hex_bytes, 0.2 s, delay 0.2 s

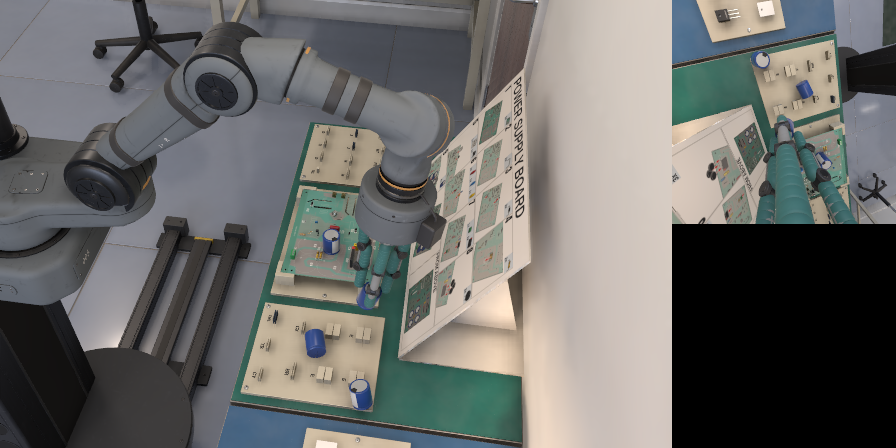R 55 855 670, -14 99 -5, -93 -15 -34, 29. Base. Camera 1775, 0 73 68, 100 0 0

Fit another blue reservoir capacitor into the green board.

76B8277FE8067F19D4CE5800800800
